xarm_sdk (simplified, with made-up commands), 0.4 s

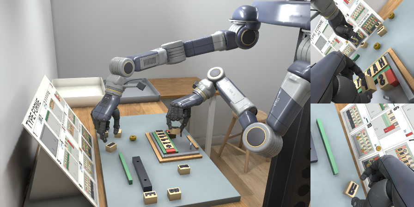R 670 -13 79, -10 -9 -99, 75 65 -14, 24, tips 15 20 124, 15 74 125, 7 43 74, -10 40 66, -21 39 60. L 428 -26 81, 26 21 -94, -96 0 -26, 16, tips 15 -26 124, 15 -68 125, 6 -45 62, -10 -43 56, -22 -42 51. Base. Camera 756 858 518, -25 -90 -35, -97 26 3
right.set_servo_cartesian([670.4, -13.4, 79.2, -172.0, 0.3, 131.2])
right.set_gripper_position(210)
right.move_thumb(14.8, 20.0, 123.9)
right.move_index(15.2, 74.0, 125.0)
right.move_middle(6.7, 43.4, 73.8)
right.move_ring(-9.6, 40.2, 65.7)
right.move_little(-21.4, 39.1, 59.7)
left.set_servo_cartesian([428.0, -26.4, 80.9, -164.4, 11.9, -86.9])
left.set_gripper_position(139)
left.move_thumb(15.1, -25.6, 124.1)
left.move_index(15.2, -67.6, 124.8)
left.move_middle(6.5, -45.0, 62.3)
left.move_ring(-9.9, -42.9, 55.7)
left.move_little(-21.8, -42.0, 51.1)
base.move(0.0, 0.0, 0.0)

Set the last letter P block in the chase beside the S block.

right.set_servo_cartesian([670.4, -13.2, 59.1, -172.0, 0.3, 131.2])
right.set_gripper_position(211)
right.move_thumb(15.2, 19.5, 124.3)
right.move_middle(6.7, 43.4, 74.0)
right.move_ring(-9.7, 40.2, 65.5)
right.move_little(-21.3, 39.1, 59.0)
left.set_servo_cartesian([429.6, -27.1, 64.9, -164.7, 12.4, -87.5])
left.set_gripper_position(6)
left.move_thumb(15.8, -38.7, 120.7)
left.move_index(16.8, -55.9, 121.7)
left.move_middle(6.5, -44.3, 63.1)
left.move_ring(-10.0, -43.2, 55.6)
left.move_little(-21.3, -41.6, 51.4)
base.move(0.0, 0.1, 0.0)
